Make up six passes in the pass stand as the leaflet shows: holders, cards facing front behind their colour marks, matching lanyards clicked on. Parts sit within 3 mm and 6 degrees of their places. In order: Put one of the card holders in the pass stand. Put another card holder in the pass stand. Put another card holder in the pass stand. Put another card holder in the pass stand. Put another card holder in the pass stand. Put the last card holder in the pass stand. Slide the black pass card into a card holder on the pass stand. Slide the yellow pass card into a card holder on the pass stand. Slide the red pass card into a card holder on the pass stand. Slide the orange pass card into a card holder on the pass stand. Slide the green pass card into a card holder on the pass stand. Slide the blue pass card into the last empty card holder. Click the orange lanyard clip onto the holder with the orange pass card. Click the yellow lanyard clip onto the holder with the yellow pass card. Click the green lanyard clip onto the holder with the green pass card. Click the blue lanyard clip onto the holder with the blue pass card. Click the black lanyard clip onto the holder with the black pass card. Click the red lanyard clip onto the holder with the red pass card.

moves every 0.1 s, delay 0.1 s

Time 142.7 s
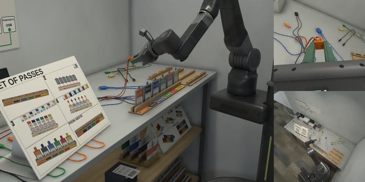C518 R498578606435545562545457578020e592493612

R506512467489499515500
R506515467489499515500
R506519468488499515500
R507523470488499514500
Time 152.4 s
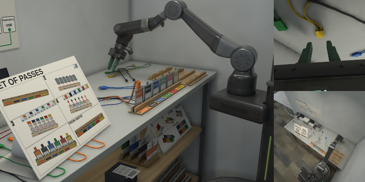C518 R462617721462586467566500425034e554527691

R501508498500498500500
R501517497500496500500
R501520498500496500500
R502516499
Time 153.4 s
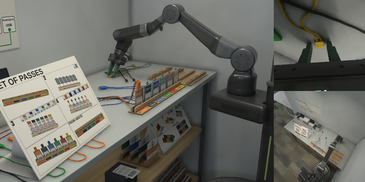C518 R462625720464587466569500428034e551532692

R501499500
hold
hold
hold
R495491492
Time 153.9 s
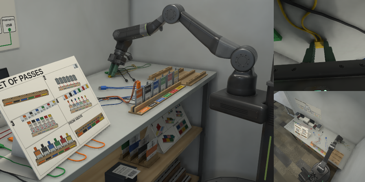C518 R461625720464587466569500428020e551532692

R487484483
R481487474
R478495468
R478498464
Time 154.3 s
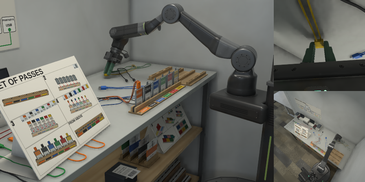C518 R454621710464587466569500428021e548532685

R478497464
R479497464
R480497463
R480495463
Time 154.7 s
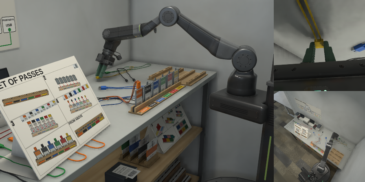C518 R444620693464587466569500428020e544534676

R481493463
R482490463
R483486464
R485482465
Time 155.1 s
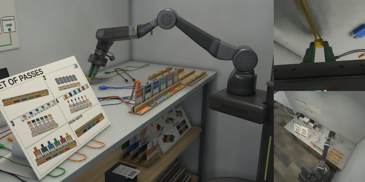C518 R436617679464587466569500428020e541536670

R488478466
R494471472
R498465478
R502464485
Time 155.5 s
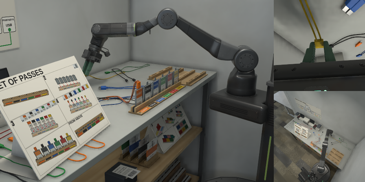C518 R431605664464587466569500427020e541533660

R505470490
R504481495
hold
hold
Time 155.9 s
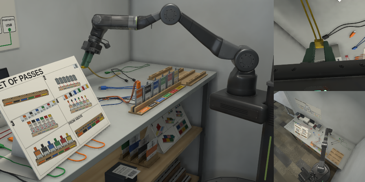C518 R432597662464587466569500427020e543530659

hold
hold
hold
hold
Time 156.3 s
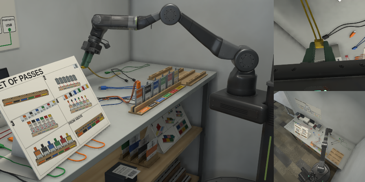C518 R432597662464587466569500428020e543530659

hold
hold
R502496500500500501500
R503487500501497506500
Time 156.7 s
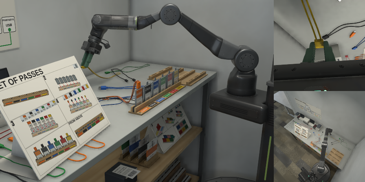C518 R432596662464587466569500428020e543529659

R506476500502493511500
R508468500502492514500
R510466501503492515500
R512466501504492515500
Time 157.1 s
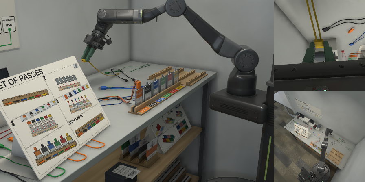C518 R435584662451579464575517436020e552517659

R514465501505493516500
R517466501506493516500
R520467501507494515500
R523469502508495515500
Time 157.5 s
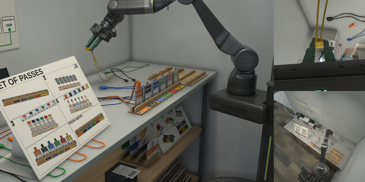C518 R442570662437569464574540446020e566503659

R527470502509495515500
R531473502510496515500
R534476502511497514500
R538480502512498513500
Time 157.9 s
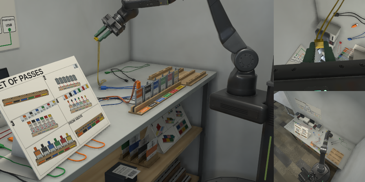C518 R454558663424558470565564459020e583490657

R540485502513499512500
R542490502514499511500
R544494502515500510500
R544498503516501509500
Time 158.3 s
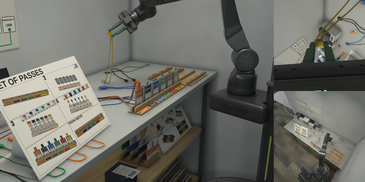C518 R472554665415548480552581475020e603481655

R544501502516501507500
R543505502517501506500
R542507502517501505500
R541510502518502503500
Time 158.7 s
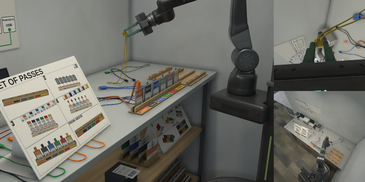C518 R491555666410543494543590496020e620477652

R540512502518502502500
R538513502518501501500
R537515502518501500500
R535516502518501499500
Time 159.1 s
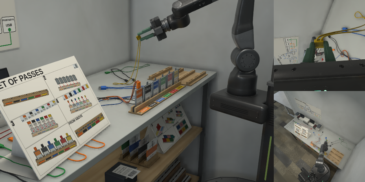C518 R508561666409540507541589520020e632476651

R534516501518501497500
R532517501517501496500
R531518500517500495500
R529518500517500495500
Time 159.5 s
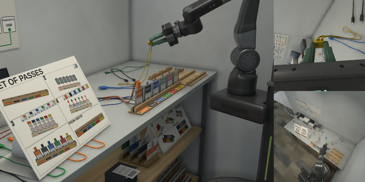C518 R521567667410541518544580540020e638476650

R528517500517500494500
R526518499517499493500
R525518499516498493500
R524518500515498492500
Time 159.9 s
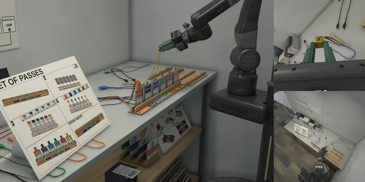C518 R534576666414543528550560562020e642476651

R522517499515498492500
R521517498515498491500
R519517498515497491500
R518517498515497491500
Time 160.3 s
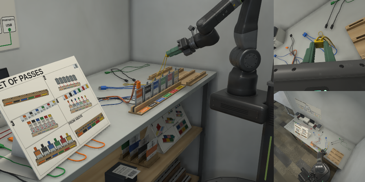C518 R544584666419546536554537575020e640476651

R517517498515497490500
R515516498514496490500
R514516498513496490500
R512514497512496491500
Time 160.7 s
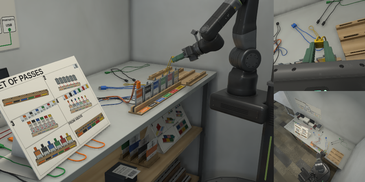C518 R551591665423549542553511584020e633476649

R509511497509497493500
R505506499505498496500
hold
hold
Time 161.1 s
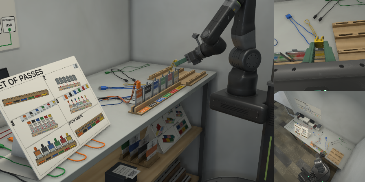C518 R553594664425550544551500586020e629476647

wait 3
R499500501
hold
hold
R500500500
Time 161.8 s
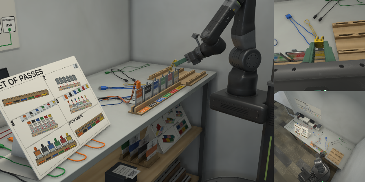C518 R553594664425550544551500586020e629476647

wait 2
R500503502
R499506502501500500500
R499508501
R500508501
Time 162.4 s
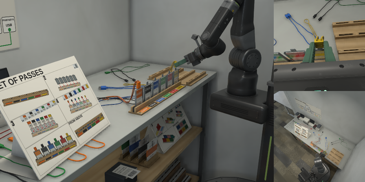C518 R552596664425550544551499586020e623477645

R501508501
R501507500
R501505500
R501504501
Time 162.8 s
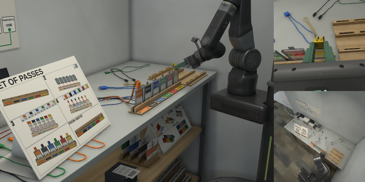C518 R553599664425549545551499586020e617478642

hold
hold
R499500501
R499497501
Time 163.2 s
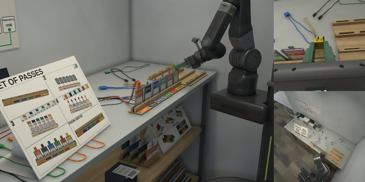C518 R553599664425549545551499586020e616478642

R500496501
hold
hold
hold
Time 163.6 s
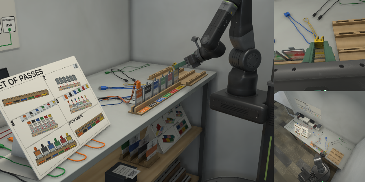C518 R552598664425550544551499586020e620477644

R501503500
R501505500501500501500
hold
hold
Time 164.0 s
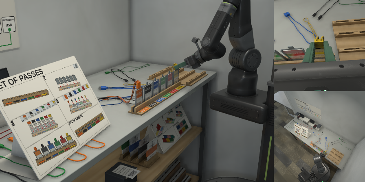C518 R553599664425548545551499586020e616478642

hold
hold
hold
R500501501500500500515
R500501501500500500514
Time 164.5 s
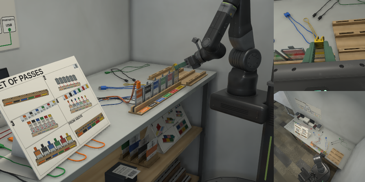C518 R553599664425548545551499586020e616478641

hold
hold
R499501501
hold
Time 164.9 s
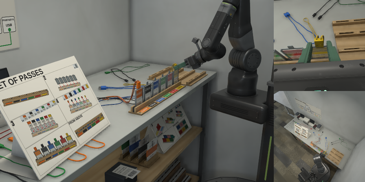C518 R553599664425548545551499586034e615478641

hold
hold
hold
R502498500
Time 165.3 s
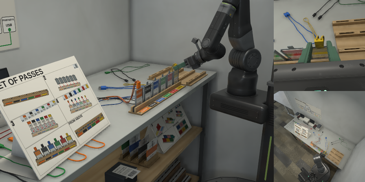C518 R552599664425548545551499586034e615478641

R509490496497501501500
R515481495494503502500
R510478501490505503500
R499480507486506504500
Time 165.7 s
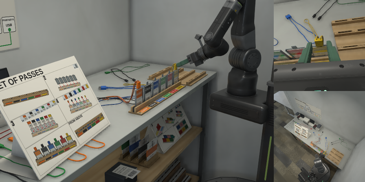C518 R557593663425550544554508584034e634476649

R489486512485507505500
R484492516485507505500
R479499520484508505500
R476504522484508504500
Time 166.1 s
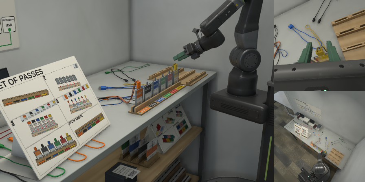C518 R550589670426554540562531572034e642476651

R475508523484507503500
R475510525484506503500
R475512525484506503500
R474512525483506502500
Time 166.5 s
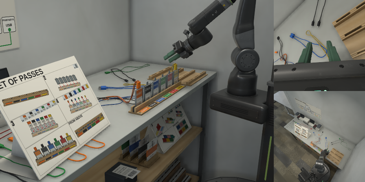C518 R538593680427560533566550556034e628476651

R474512524483505501500
R475511524483505501500
R475511523483505500500
R475510523483505499500
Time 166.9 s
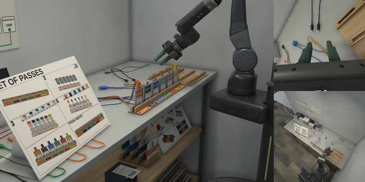C518 R527598691429567521570563535034e613478658

R475508523483505498500
R474506522484506497500
R474505523484506496500
R474504523484506496500
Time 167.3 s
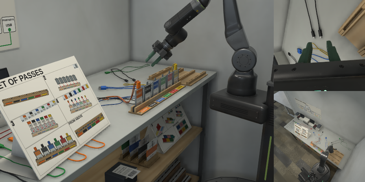C518 R515602701434574508575565513034e601483665

R474504523484507496500
R473504522485508496500
R472504521485508496500
R472504521485508496500
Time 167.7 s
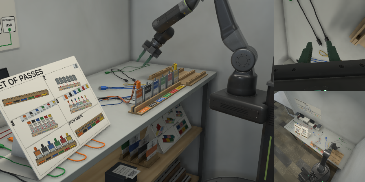C518 R504604709439579498579561492034e592487671

R473505521486508496500
R473506521486508496500
R473507520485508496500
R472507520485508495500
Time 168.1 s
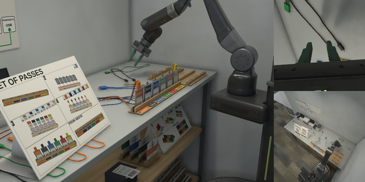C518 R490607720445582486581549467034e578499683

R472507520486509495500
R472508520486509496500
R472509520486509496500
R471508521486509495500
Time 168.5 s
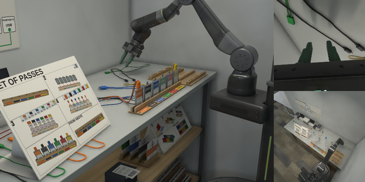C518 R477611729449582475578532447034e567512692

R469507522486509495500
R469506523486509495500
R469506522486509496500
R470505521487510496500
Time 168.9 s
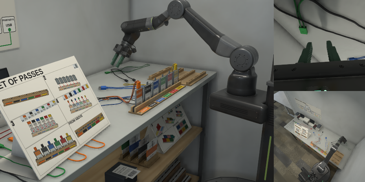C518 R464614738452580465573515433034e559527699

R475504518489509497500
R481503513491507498500
R490501507495504500500
hold
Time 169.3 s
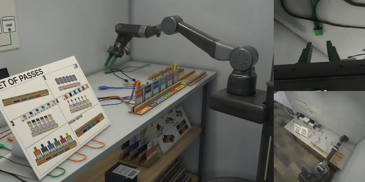C518 R454617745451577458565499424034e551550708

R501498500500501501500
hold
hold
hold
hold
